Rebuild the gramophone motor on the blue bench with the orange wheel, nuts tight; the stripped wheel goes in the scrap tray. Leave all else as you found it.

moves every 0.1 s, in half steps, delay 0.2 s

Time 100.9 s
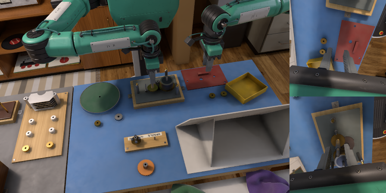C548 R494667424500600500488500599032e401614418 L548661429500600499487501599028e631616472

R498504502500498498500 Le502492500
R498512504
R498526504
R498538502498500500500
R498536502
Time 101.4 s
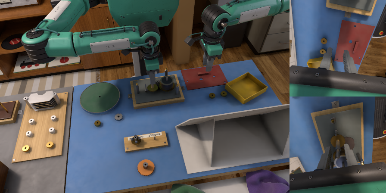C548 R494671424501600500487500599032e400615418 L548661429500600499487501599028e631614472

R498528504
R498518504
R500508502
hold
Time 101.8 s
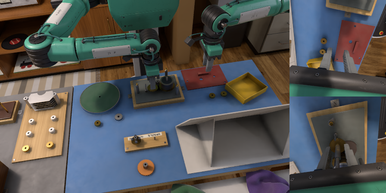C548 R494677424501600500487501599032e400618418 L548661429500600499487501599028e631614472

hold
R498498502500500500468
hold
hold
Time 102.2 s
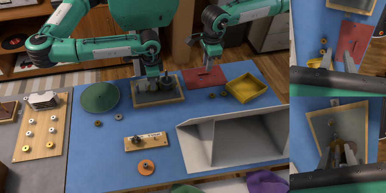C548 R494678424501600500487501599028e401619418 L548661429500600499487501599028e631614472

hold
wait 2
R498492502
R498482502
R498464502
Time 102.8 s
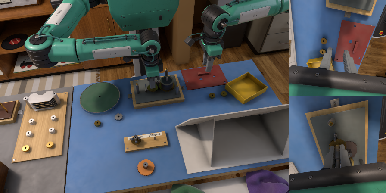C548 R494678424500600500487500599011e401619418 L548661429500600499487501599028e631614472

R498448500 L498498502500500500540
R499446496 L492498501500498500540
R500454486 L482498502500496500540
R501474460 L460498499500494500519
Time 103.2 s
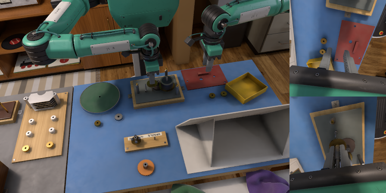C548 R494669424501600499487501599011e400616418 L548661429500600500487500599040e631614472

R498490431e502490500 L434498498500488500500
R497498407 L406498494500484500500
R500498389 L388498494500480500500
R501498381 L384498496500480500500
